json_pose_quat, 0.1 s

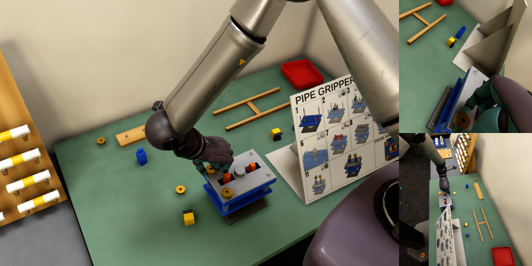R 448 86 126, 1 0 -100, -20 -98 0, 10, tips 17 29 124, 15 63 125, 6 44 64, -9 41 57, -21 41 52. Camera 64 433 807, 53 -43 -73, -63 -78 0
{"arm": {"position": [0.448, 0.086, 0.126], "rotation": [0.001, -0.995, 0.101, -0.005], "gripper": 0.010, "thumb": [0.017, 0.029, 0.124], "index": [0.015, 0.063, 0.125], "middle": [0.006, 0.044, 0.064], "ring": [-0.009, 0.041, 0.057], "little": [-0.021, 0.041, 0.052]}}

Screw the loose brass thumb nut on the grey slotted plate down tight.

{"arm": {"position": [0.448, 0.087, 0.125], "rotation": [-0.001, -0.911, 0.411, 0.000], "gripper": 0.000, "thumb": [0.018, 0.038, 0.122], "index": [0.016, 0.056, 0.123], "middle": [0.006, 0.045, 0.062], "ring": [-0.010, 0.042, 0.057]}}
